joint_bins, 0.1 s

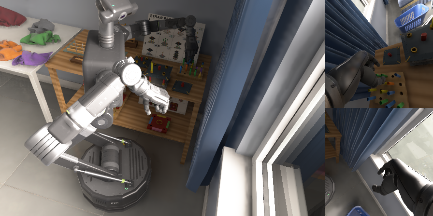R joints 80 121 -23 141 123 -82 28, 207 -336 1129, 0 0 -100, 100 9 0, 23, tips 15 20 125, 15 73 125, 7 44 74, -10 40 66, -22 39 59. L joints 68 56 -49 72 107 -94 -74, 497 358 912, -1 -1 -100, -5 100 0, 23, tips 15 -21 124, 15 -73 125, 6 -43 74, -10 -40 66, -22 -38 59. Torso joints 249. Base. Camera 105 -950 1757, 14 70 -70, 99 -12 8

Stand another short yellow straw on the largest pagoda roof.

128 128 128 128 128 128 128 62 128 128 128 128 128 128 128 128 128 128 128 128 128 128 128 130 120 127 112 124 130 121 58 128 128 128 128 128 128 128 128 128 128 128 128 128 128 128 128 128 128 128
